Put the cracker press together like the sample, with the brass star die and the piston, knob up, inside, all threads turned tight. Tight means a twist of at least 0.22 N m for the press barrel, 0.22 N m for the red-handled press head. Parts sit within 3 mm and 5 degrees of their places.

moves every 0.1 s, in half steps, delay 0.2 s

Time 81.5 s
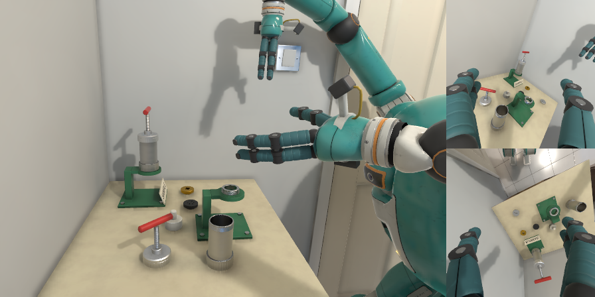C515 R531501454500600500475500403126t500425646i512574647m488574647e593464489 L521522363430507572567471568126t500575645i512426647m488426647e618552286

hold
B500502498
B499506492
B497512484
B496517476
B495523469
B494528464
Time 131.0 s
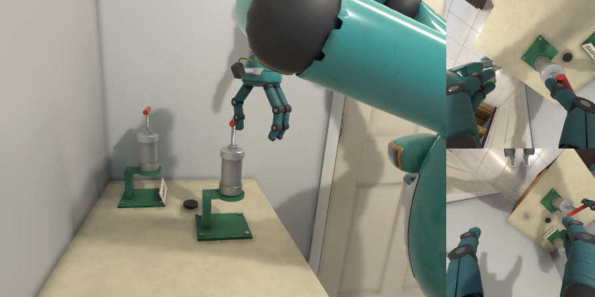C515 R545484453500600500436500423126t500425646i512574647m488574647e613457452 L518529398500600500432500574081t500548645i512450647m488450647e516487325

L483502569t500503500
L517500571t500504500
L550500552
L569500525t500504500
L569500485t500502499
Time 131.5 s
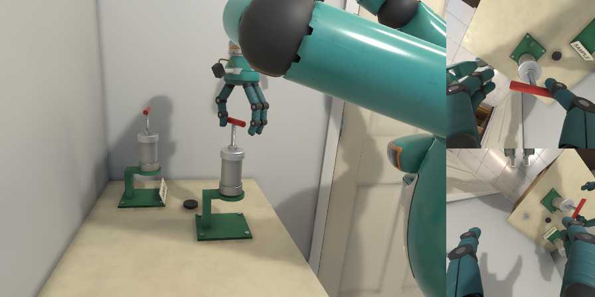C515 R545485454500600500436500423126t500425646i512574647m488574647e613457452 L512529411500600499432501573083t500550646i512450647m488450647e516488337

L554500452e502490454
L523500433t500498500
L489500427t500496500
L454504444t500496500
L433502471t500496500
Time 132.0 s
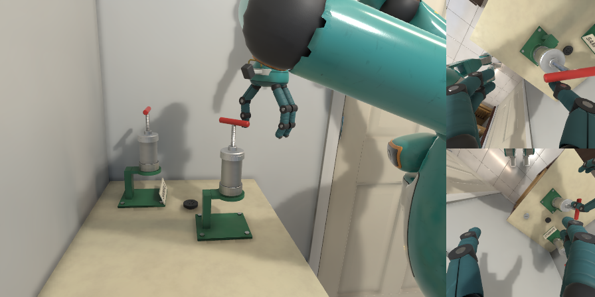C515 R545484454500600500436500423126t500425646i512574647m488574647e613457452 L524529403499600500432500574087t500554645i512450647m488450647e516486332

L429502511
L440502543
L473502565
L507500572t500502500e501494568
L542500558t500503500e504490552
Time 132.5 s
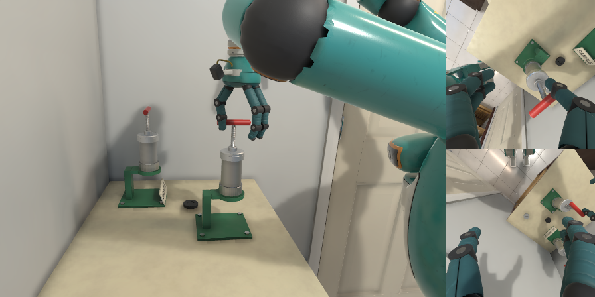C515 R545485453500600500436500423126t500425646i512574647m488574647e613457452 L509530403501600499432501573081t500548645i512450647m488450647e516489329

L565500533e503492528
L572500495t500502500e502494494
L564500463e499496466
L536500446e500494448
L511504440
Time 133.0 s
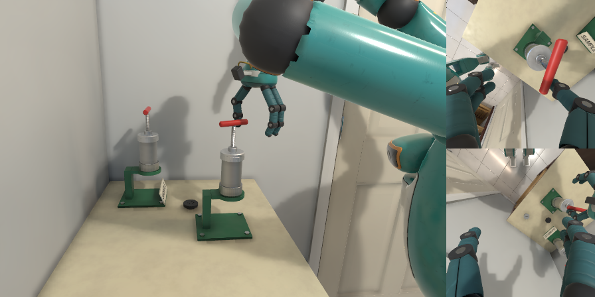C515 R545484454500600500436500423126t500425646i512574647m488574647e613457452 L522530411499600499432500573086t500553645i512450647m488450647e516488339

L488500449t500497501
L478502459t500496501
L475502469t500494501
L475502475t500493501
L475502481t500494500
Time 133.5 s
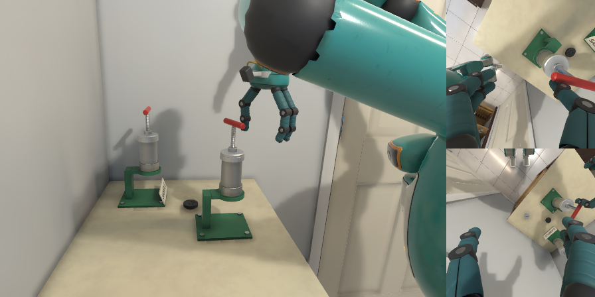C515 R545485454500600500436500423126t500425646i512574647m488574647e613457452 L524530400500600500434500575088t500555646i512450647m488450647e516487327

L477502487t500496500
L480502491
hold
Lt500502500
Lt500503500
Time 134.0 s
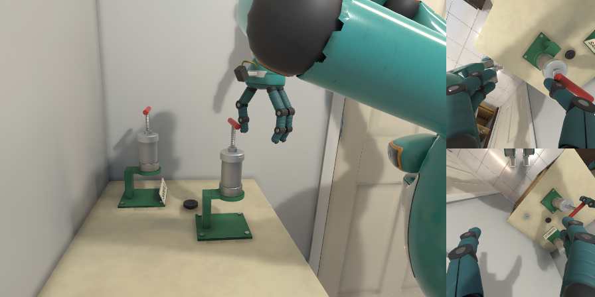C515 R545485454500600500436500423126t500425646i512574647m488574647e613457452 L521530398500600500435500576079t500547646i512450647m488450647e516488324

L486502491t500504499
L490502494t500505499
L494498498500492502500t500505499
L502484500504492502500t500505500
L510468500508494504500t500509500i500496500m500496500
L517456481516496507500t500517499i500488500m500488500
L522454455522498507500i500487500m500488500
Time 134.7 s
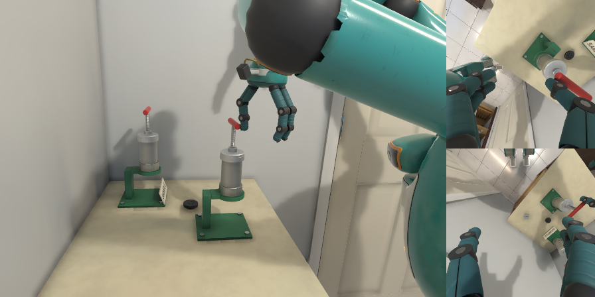C515 R545485454500600500436500423126t500425646i512574647m488574647e613457452 L522528398499600501433499574083t500551645i512450647m488450647e516487324

L521462423524498509500t500507500
L518474399526500509500
L517482397524500507500
L516488409520500507500
L511492434514500505500
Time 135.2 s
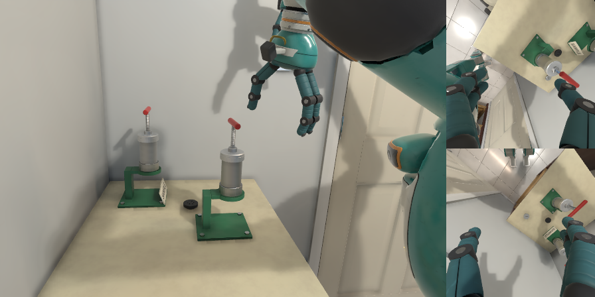C515 R545485454500600500436500423126t500425646i512574647m488574647e613457452 L527518381491597522433478571110t500565645i512437647m488438647e524484301

L506494460508500502500
L501498482504500500500
hold
L500500500
hold
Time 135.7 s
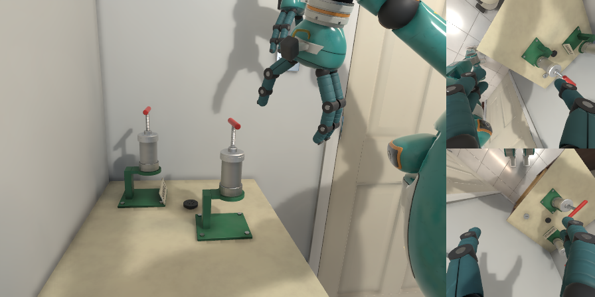C515 R545485454500600500436500423126t500425646i512574647m488574647e613457452 L530517368488594532434469568110t500565645i512437647m488438647e541484278

hold
hold
hold
hold
hold
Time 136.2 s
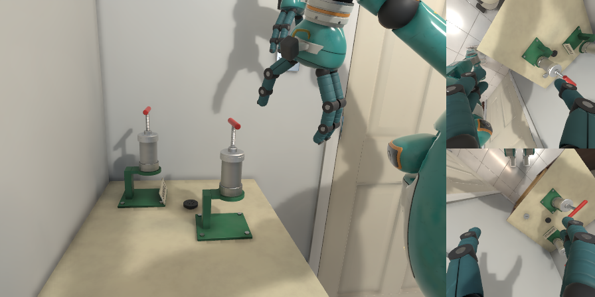C515 R545485454500600500436500423126t500425646i512574647m488574647e613457452 L530516369489594532434469568110t500565645i512437647m488438647e541484278

hold
hold
hold
